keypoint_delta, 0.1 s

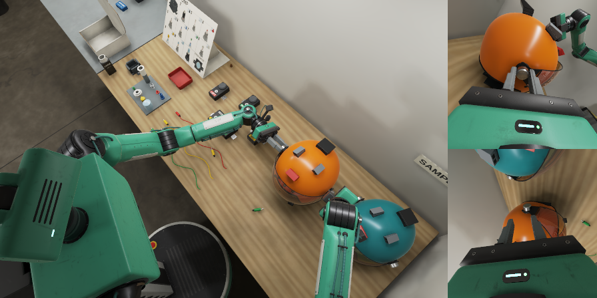R 256 950 281, 22 85 49, -68 49 -55, 38. L 110 1047 525, 62 1 -79, -67 -51 -53, 27. Base. Camera 1205, -11 89 45, 99 12 0

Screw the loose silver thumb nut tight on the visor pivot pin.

R500500500 L500500500500518499500479499 B500500500
